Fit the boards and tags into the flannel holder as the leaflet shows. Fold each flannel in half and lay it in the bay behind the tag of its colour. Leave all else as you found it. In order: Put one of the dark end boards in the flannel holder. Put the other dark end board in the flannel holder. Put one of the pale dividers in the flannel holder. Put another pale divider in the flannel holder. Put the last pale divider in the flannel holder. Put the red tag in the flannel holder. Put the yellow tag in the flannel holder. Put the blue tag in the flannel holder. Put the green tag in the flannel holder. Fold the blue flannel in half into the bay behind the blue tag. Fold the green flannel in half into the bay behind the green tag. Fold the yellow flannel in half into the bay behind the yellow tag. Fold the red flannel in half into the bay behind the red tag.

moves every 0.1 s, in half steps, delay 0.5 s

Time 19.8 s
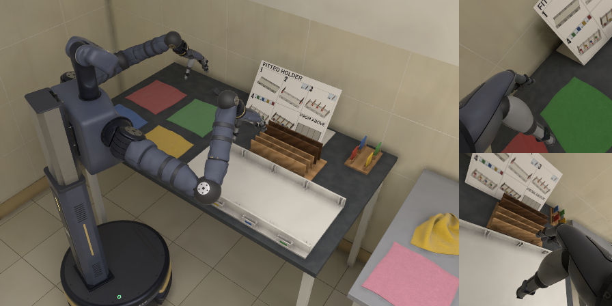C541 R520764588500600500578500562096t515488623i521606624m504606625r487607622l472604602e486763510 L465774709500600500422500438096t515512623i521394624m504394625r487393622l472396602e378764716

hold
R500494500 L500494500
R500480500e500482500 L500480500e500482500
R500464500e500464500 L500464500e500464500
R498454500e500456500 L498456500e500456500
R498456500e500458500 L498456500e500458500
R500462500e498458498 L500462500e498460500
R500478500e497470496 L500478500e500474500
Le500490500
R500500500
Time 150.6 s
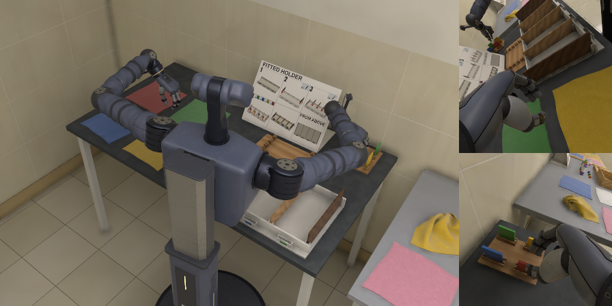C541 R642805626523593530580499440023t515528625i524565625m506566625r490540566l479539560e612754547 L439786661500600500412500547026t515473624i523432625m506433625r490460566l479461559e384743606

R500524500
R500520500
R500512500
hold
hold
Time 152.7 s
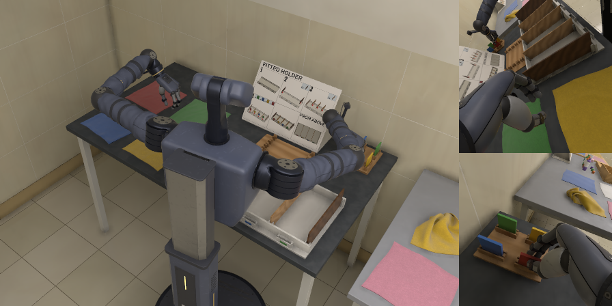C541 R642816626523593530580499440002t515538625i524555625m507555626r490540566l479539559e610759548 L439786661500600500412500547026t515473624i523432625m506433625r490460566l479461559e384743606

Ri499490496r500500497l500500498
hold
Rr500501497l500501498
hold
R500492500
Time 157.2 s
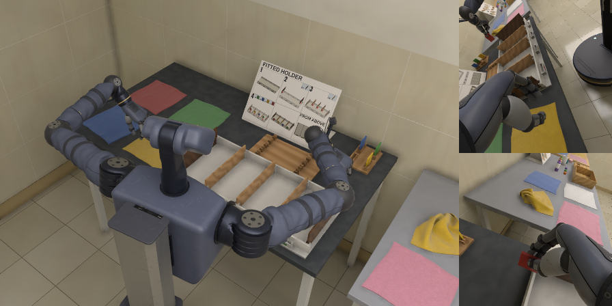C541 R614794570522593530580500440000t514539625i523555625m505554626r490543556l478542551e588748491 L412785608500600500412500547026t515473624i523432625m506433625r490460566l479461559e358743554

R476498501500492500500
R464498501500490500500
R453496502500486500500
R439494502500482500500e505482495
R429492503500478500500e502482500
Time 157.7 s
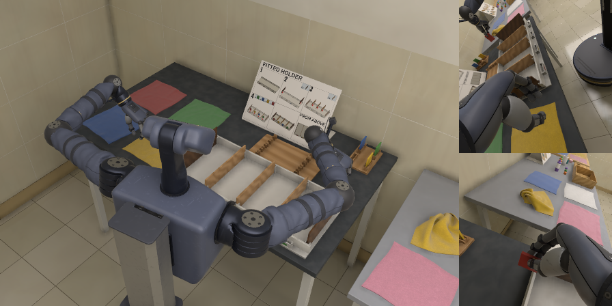C541 R614794571522593530581500441000t514539625i523554625m505554626r490543556l478542551e588748492 L412786608500600500412500547026t515473624i523432625m506433625r490460566l479461559e358743553

R417492504500474500500e500490502
R409494505500472500500
R406492506500470500500e492486513
R404492506500470500500e490472519
R405494504500470500500e487478521
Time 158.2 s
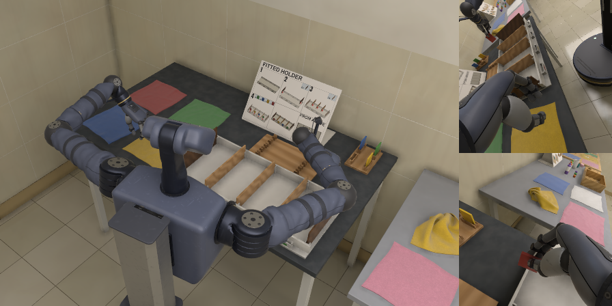C541 R598793572518593534589500454000t514539625i523554625m505554626r490543556l478542551e589745490 L412786608500600500412500547026t515473624i523432625m506433625r490460566l479461559e358743554

R405494504500470500500e483496522 Le500502500
R406494506500470500500
R407500504500472500500
R405502504500472498500
R404502506500470498500
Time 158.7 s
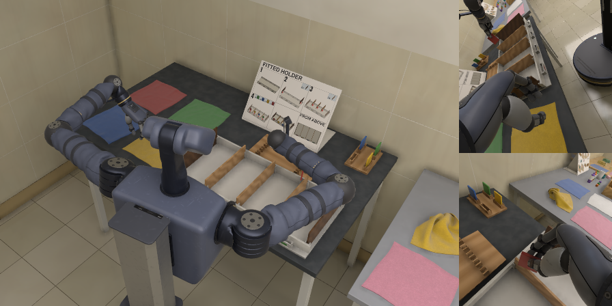C541 R572791573508592537598499481000t514539625i523554625m504554626r490543556l478542551e587741494 L412786608500600500412500547026t515473624i523432625m506433625r490460566l479461559e358744554

R404500506500470500500
R404500506500470500500
R404500506500470500500
R404502506500470500500
R404500506500470500500
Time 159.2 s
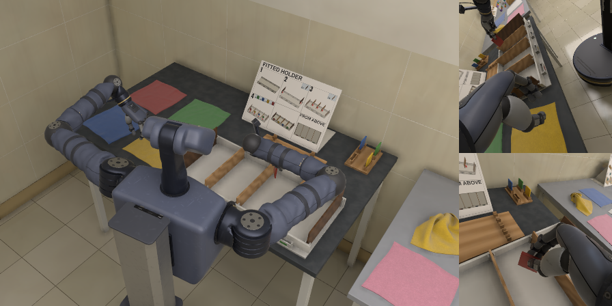C541 R545791575499592539600497509000t514539625i523554625m504554626r490543556l478542551e580741502 L412786608500600500412500547026t515473624i523432625m506433625r490460566l479461559e358744554

R404500506500470500500
R404500506500470500500
R406500506500470500500
R406500506500470500500
R404500506500470500500
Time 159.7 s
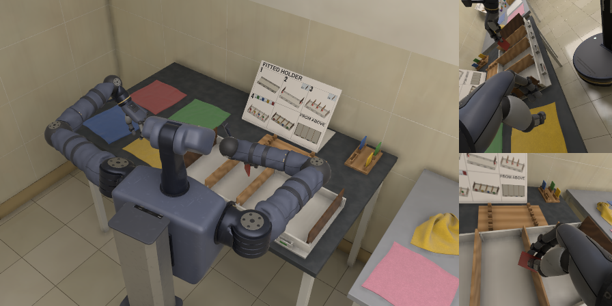C541 R520791577489592537594497535000t514539625i523554625m504554626r490543556l478542551e572741510 L412786608500600500412500547026t515473624i523432625m506433625r490460566l479461559e358744554

R404500506502470500500
R406500506502470500500e447522522
R409500505500472500500e447524520
R417506504500474500500
R436518500502480500500e460520511
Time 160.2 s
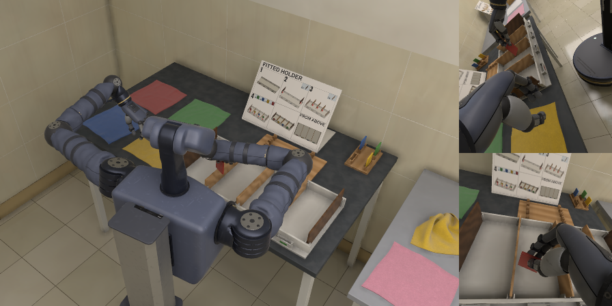C541 R490792579479593531578497562000t514539625i523554625m504554626r490543556l478542551e556740521 L412786608500600500412500547026t515473624i523432625m506433625r490460566l479461559e358744554

R456532497502488500500e475546503
R475542493500494500500e486550498
R491542493e493546495
R497534494e499536494
R499530496e499524496
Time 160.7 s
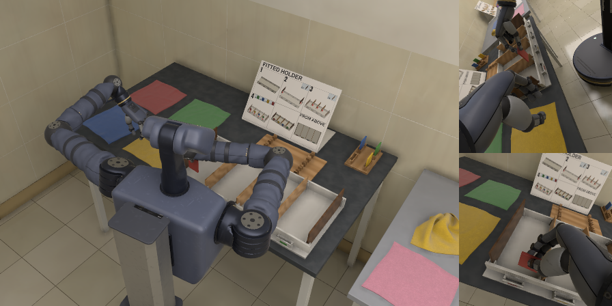C541 R467793580473593526560496580000t514539625i523554625m504554626r490543556l478542551e542745526 L412786608500600500412500547026t515473624i523432625m506433625r490460566l479461559e358744554

R500526498e499522496
R500524498e499528494
R500524498e499530492
R502520500e497526494
R502510500e500514496
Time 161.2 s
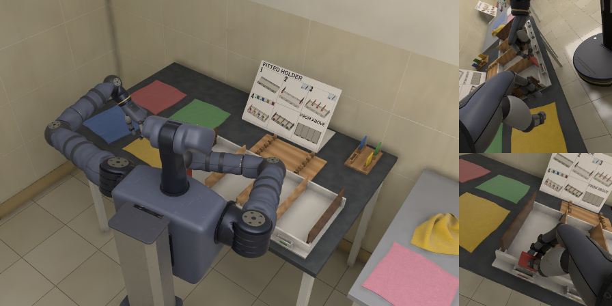C541 R463804579472593525558496581000t514539625i523554625m504554626r490543556l478542551e539756525 L412786608500600500412500547026t515473624i523432625m506433625r490460566l479461559e358744554

hold
hold
hold
R500502500
R500504502
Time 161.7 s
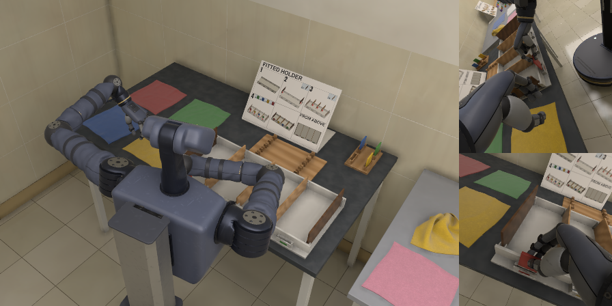C541 R463809579472593525558496581000t514539625i523554625m504554626r490543556l478542551e539763524 L412786608500600500412500547026t515473624i523432625m506433625r490460566l479461559e358744554

R498506504
R498506502
R500506500
R500504500
hold
R500500500
hold
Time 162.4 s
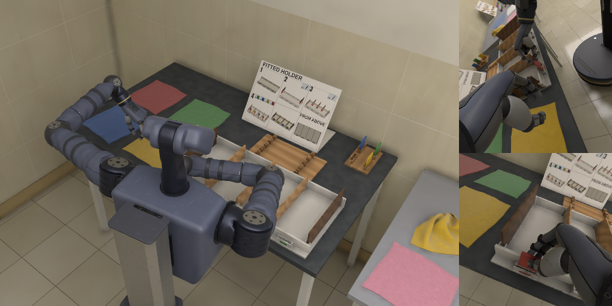C541 R463810579472593525558496581000t514539625i523554625m504554626r490543556l478542551e539763523 L412786608500600500412500547026t515473624i523432625m506433625r490460566l479461559e358744554

hold
R500502500
R500504500
R500506500
R500506500
R500506500
R500506500
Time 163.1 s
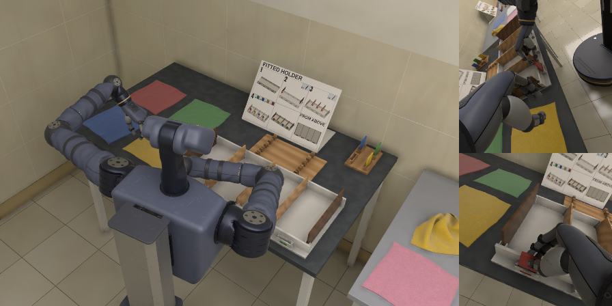C541 R463811580472593525558496581000t514539625i523554625m504554626r490543556l478542551e539763523 L412786608500600500412500547026t515473624i523432625m506433625r490460566l479461559e358744554

Ri498488495m501488494
hold
hold
R500502498t501524490m499490495e500512496
R500506500e501520492
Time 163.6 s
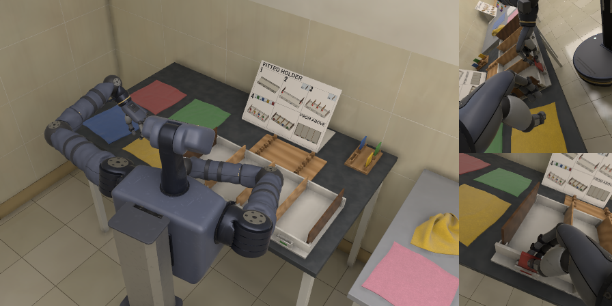C541 R462813580472593525558496581000t514539625i523554625m504554626r490543556l478542551e538764523 L412786608500600500412500547026t515473624i523432625m506433625r490460566l479461559e358744554

R502508500e501522492
R502508500e501520492
R500508500
R500506500
R500508498
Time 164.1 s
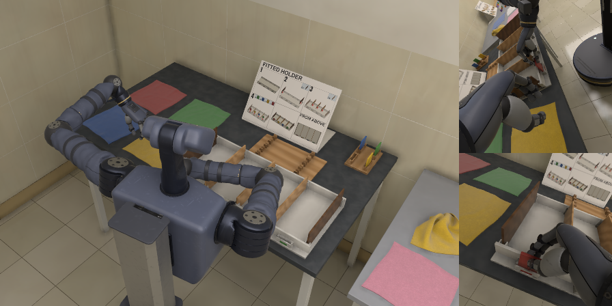C541 R462813580472593525558495581000t514539625i524554625m507554626r490543556l478542551e538765523 L412786608500600500412500547026t515473624i523432625m506433625r490460566l479461559e358744554

R500508500
R500508500
R500510500
Rt502523491
hold
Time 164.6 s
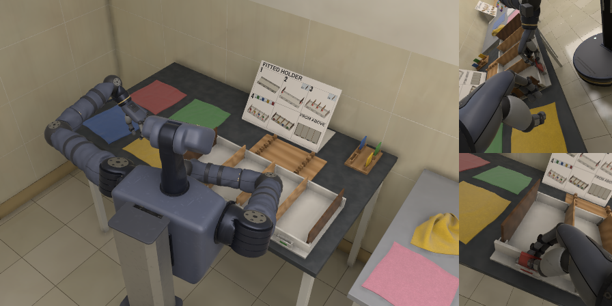C541 R463816580472593525558496581000t514539625i524554625m507554626r490543556l478542551e538769521 L412786608500600500412500547026t515473624i523432625m506433625r490460566l479461559e358744554

hold
R500504500t501512496i498494498m499494498
R500502500t499500500i500499500m500499500
R500502500t500499500i500501500m500501500
Rt500498500i500503500m500503500
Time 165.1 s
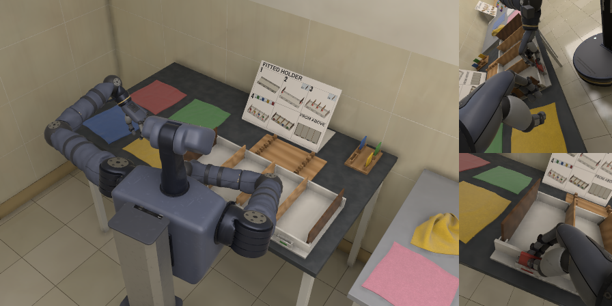C541 R463816580472592526558495581000t515539625i524554625m507554626r490543556l478542551e538770521 L412786608500600500412500547026t515473624i523432625m506433625r490460566l479461559e358744554

Rt500497499i500504499m500504499
Rt500493499i500508500m500509499r500499502l500499501
Rt500491499i500509500m500509499r500500504l501498505
Ri500506501m499506500r500499504l500499503
Rt501497500r500499503l501498505
R500494500r500497504l500500503
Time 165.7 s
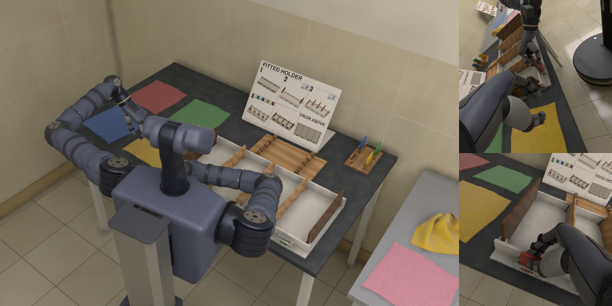C541 R463817580472593525558496581006t514536625i523557625m507557627r490543556l478542551e538769521 L412786608500600500412500547026t515473624i523432625m506433625r490460566l479461559e358744554

R500480500r500498504
R500464500l500500502
R500452498r500500502
R500446498
R500444500r500500501l501500501e503480506
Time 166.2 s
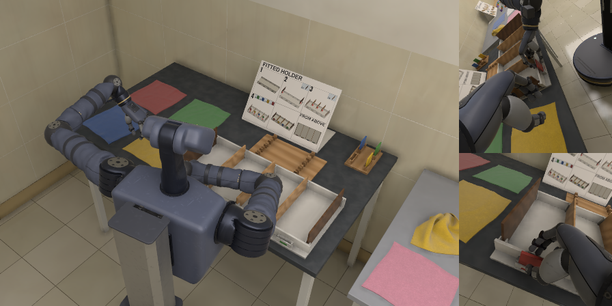C541 R463816580472593525558496581023t515527624i524566626m506566626r490541561l478540556e538770521 L412786608500600500412500547026t515473624i523432625m506433625r490460566l479461559e358744554

R504446500e505474507
R510448499500502500500l501499501e511456509
R525454497500506500500e519454506
R551472494500514500500e536460499
R575486493500522500500e549462492
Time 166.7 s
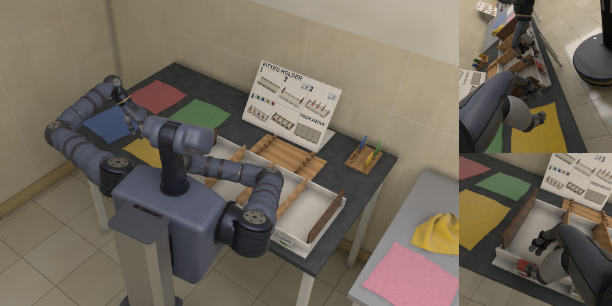C541 R463803580472593525558495581023t515528624i524566626m506566626r490540565l478540559e539763523 L412786608500600500412500547026t515473624i523432625m506433625r490460566l479461559e358744554

R590496491500524502500e558464485
R596500490500526502500e563464480
R598500490498528500500
R598498490498528500500
R598500490500528500500e556490469
